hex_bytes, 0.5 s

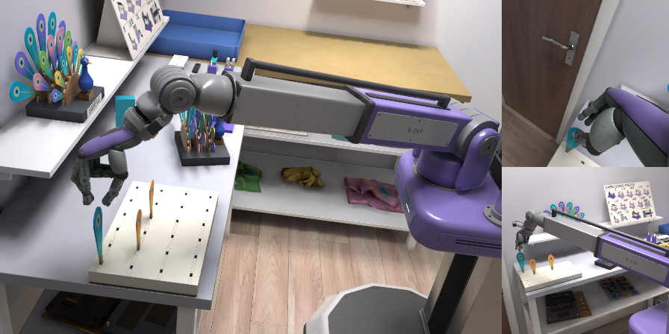R -209 548 770, -2 95 -31, -100 -3 -2, 15, tips 15 32 122, 24 63 123, 6 62 123, -8 32 78, -18 32 70. Base. Camera 698, 5 51 86, 99 -11 0

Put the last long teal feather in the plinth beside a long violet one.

7607EF9E5800800800F4780085E8008007BD7EC80A7AD801800800800800800800800800800
